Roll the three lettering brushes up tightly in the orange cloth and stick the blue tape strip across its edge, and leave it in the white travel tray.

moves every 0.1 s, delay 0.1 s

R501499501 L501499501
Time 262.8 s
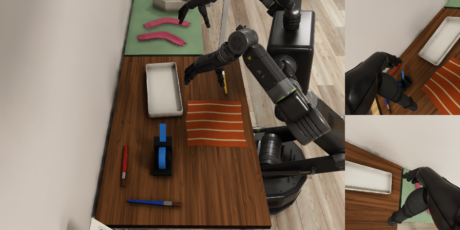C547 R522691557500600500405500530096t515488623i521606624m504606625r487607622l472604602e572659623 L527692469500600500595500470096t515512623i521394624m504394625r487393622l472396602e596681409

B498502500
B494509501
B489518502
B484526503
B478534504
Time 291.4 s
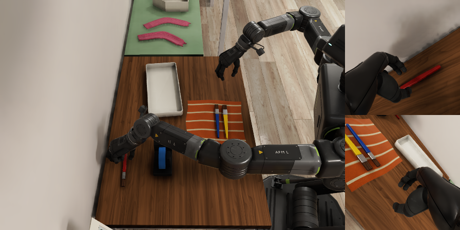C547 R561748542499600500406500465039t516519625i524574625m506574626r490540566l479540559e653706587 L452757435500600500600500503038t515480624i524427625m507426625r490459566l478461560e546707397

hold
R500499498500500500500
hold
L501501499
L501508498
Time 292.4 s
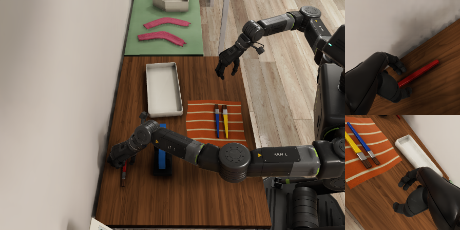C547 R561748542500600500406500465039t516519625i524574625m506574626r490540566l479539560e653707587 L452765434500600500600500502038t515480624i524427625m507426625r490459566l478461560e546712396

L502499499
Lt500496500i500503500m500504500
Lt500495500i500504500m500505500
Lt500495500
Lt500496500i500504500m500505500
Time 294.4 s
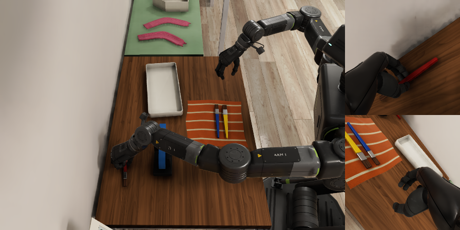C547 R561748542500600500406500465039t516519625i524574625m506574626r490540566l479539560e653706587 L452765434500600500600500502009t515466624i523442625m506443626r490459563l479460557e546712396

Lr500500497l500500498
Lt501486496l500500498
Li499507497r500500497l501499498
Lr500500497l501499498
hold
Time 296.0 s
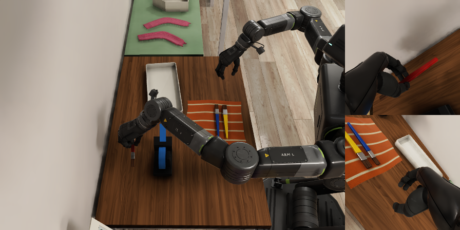C547 R561748542500600500406500465039t516519625i524574625m506574626r490540566l479539560e653706587 L465736441499600500600501501009t515466625i523442625m507444625r490457556l478458551e547696386

L541465520500501499500
L546476524
L549486526500501499500
L551494527e502493499
L551496527500501499500e502491502
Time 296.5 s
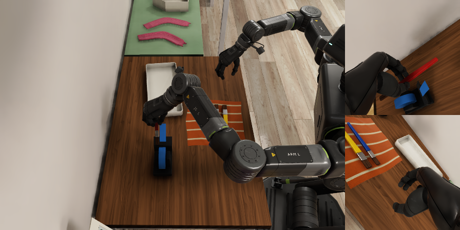C547 R561748542500600500406500465039t516519625i524574625m506574626r490540566l479539560e653706587 L489725454499600500600501499009t515466625i523442625m507444625r490457556l478458551e549690383

R501498499 L552498528
L552499528500501499500t500486495
L552499527
L552501528501501500500
L551508527500501500500e499496522
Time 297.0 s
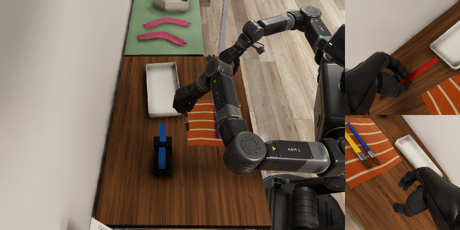C547 R561748542500600500406500465039t516519625i524574625m506574626r490540566l479539560e653706587 L516725469499600500600501498009t515466624i523442625m507444625r490457556l478458551e548687389

L548517525500501499500e499499525
L544526523500501499500
L540534521500501499500
L536540518500501499500
L534543517
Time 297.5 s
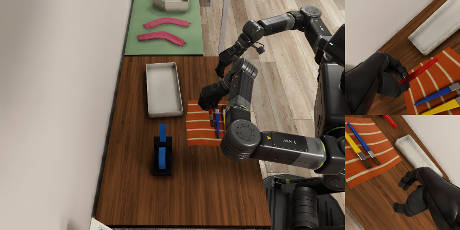C547 R561748542500600500406500465039t516519625i524574625m506574626r490540566l479539560e653706587 L539740482500600500600500496009t515466624i523442625m507444625r490457556l478458551e547692403

L531544515500501500500e500522526
L526544513e501522524
L518538509e501520517
L510529504t500491498i500504499m499505498
L504514501t500498500i500501500m500501500
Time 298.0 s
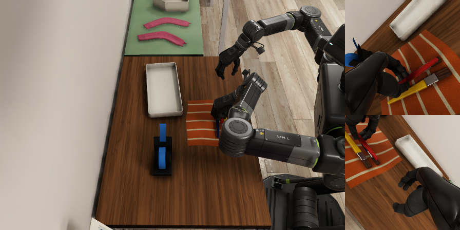C547 R561748542500600500406500465039t516519625i524574625m506574626r490540566l479539560e652706587 L550762488500600500600500495009t515467624i523442625m507444625r490457556l478458551e548702413

Lt500501500i500499500m500499500
Lt500501500i500498500m500499500
Lt500502499m500498499
Lt500503500i500498500m500498500
Lt500506500i500495500m500493499r500501502l500501501
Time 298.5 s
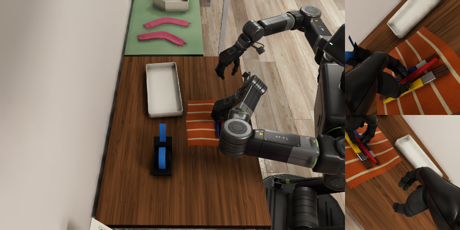C547 R561748542500600500406500465039t516519625i524574625m506574626r490540566l479539560e652706587 L550763488500600500600500495013t515468624i524440625m506441625r490457556l478458551e548703413

Li500494500m500492500r500503503l501503503
Lt500505500i500494500r500502506l501502505
Lt500504500i500496500m500498500r500501504
Li500498500m500501500l500500502
Li500501500r500499504l500499503
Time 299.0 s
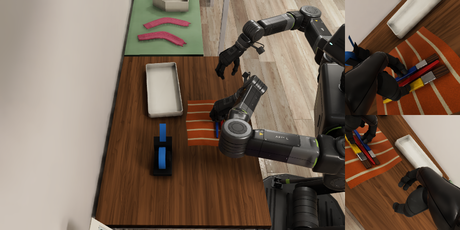C547 R561748542500600500406500465039t516519625i524574625m506574626r490540566l479539560e652706587 L550763488500600500600500495025t515474624i524433625m506434625r490459561l479461556e548703413

L500495498t500508500i500494500m500495500
L497480497500501500500t500512500i500490500m500491500
R494499496500501500500 L490467493500503500500t500507500i500492500m500492500r500500502l500500501
R476501485500504500500 L474467483501508500500t500501500i500497500r500501501
R458503475500507500500 L461473475501512500500t500497500i500501500l500501501e497484453
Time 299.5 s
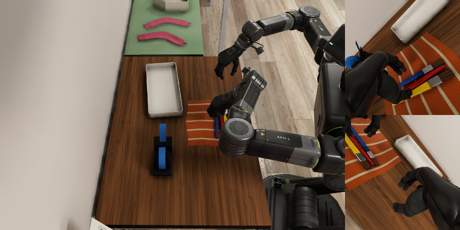C547 R557748540500600500406500467039t516519625i524574625m506574626r490540566l479539560e647706586 L545752485500600500599500490042t515483624i524425625m507426625r490459566l478460558e547698406

R449503470501509500500 L453475471500514500500
R449502470501509500500e442498484 L454475472500515500500
R450502471500509501500 L455475473500515500500
R451502472500509501500 L456476473500515501500
R451503472500509501500 L456476472500515501500
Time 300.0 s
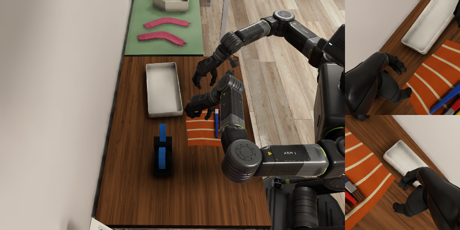C547 R530751524501600500402501483039t516519625i524574625m506574626r490540566l479539560e616707577 L520740471500600500593500463039t515481624i524426625m506426625r490460566l478461559e548694382

R456502475500508501500 L455476472501515500500
R475501485 L455476472501514500500
R493499495 L461479476500512501500e504498487
L479487487500508501500e502496495
L495495497500503501500e500499500
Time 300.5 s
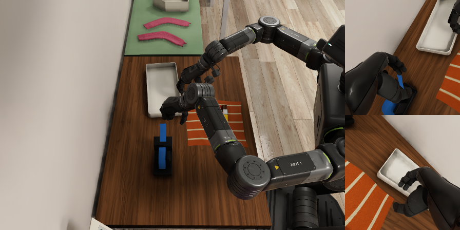C547 R518752517500600500401500490039t516519625i524574625m506574626r490540566l479539560e605708569 L500730458500600500582500443039t515481624i524426625m506426625r490460566l478461559e551693372

hold
hold
hold
L501499499
B498495504
B493484512
